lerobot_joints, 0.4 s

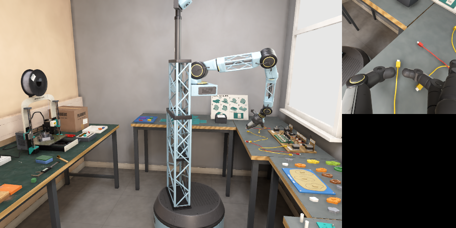R joints 29 76 29 102 14 27 -50, 613 125 54, -14 63 -76, 95 31 8, 14, tips 0 -20 158, 30 124 157, 0 17 160, -30 125 157. Torso joints 738. Base. Camera -506 -1774 635, 19 96 -21, 98 -19 0
{"j1.pos": 29.4, "j2.pos": 75.6, "j3.pos": 29.3, "j4.pos": 102.0, "j5.pos": 14.5, "j6.pos": 26.6, "j7.pos": -50.2, "grip.pos": 9, "thumb_x.pos": 0.0, "thumb_y.pos": -20.3, "thumb_z.pos": 158.1, "index_x.pos": 30.3, "index_y.pos": 124.4, "index_z.pos": 157.1, "middle_x.pos": 0.0, "middle_y.pos": 17.4, "middle_z.pos": 159.8, "ring_x.pos": -30.3, "ring_y.pos": 125.1, "ring_z.pos": 156.7, "t1.pos": 738.3, "forward.pos": 0.0, "left.pos": 0.0, "turn_left.pos": 0.0}

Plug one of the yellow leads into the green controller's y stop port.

{"j1.pos": 33.0, "j2.pos": 79.8, "j3.pos": 31.4, "j4.pos": 100.3, "j5.pos": 15.0, "j6.pos": 27.3, "j7.pos": -54.5, "grip.pos": 10, "thumb_x.pos": 0.0, "thumb_y.pos": -20.2, "thumb_z.pos": 158.1, "index_x.pos": 30.3, "index_y.pos": 124.5, "index_z.pos": 157.0, "middle_x.pos": 0.0, "middle_y.pos": 17.7, "middle_z.pos": 159.9, "ring_x.pos": -30.3, "ring_y.pos": 125.1, "ring_z.pos": 156.6, "t1.pos": 738.8, "forward.pos": 0.0, "left.pos": 0.0, "turn_left.pos": 0.0}
